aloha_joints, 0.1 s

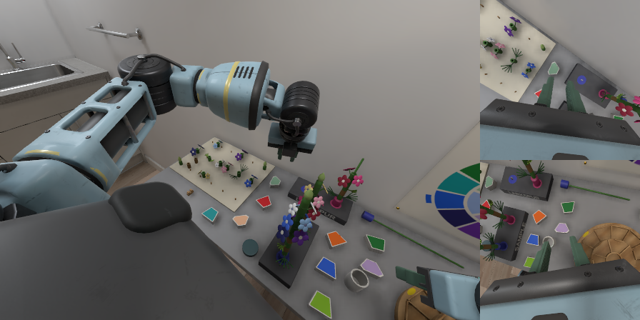R joints 128 43 -104 128 -114 62 58, 474 -100 147, 41 28 -87, 56 -83 0, 38. L joints 128 44 -100 105 -105 85 90, 568 246 166, 32 17 -93, 48 -88 0, 25. Torso joints 398. Base. Head 44 42. Camera 177 58 522, 53 52 -67, 70 -71 0
[2.228, 0.763, -1.752, 1.828, -1.833, 1.481, 1.578, 0.23, 2.230, 0.743, -1.823, 2.228, -1.986, 1.075, 1.017, 0.35, 0.398, 0.000, 0.000, 0.000, 0.774, 0.736]

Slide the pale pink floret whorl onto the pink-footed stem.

[2.204, 0.921, -1.784, 1.903, -1.882, 1.394, 1.423, 0.23, 2.230, 0.743, -1.823, 2.227, -1.985, 1.075, 1.018, 0.35, 0.398, 0.000, 0.000, 0.000, 0.774, 0.736]
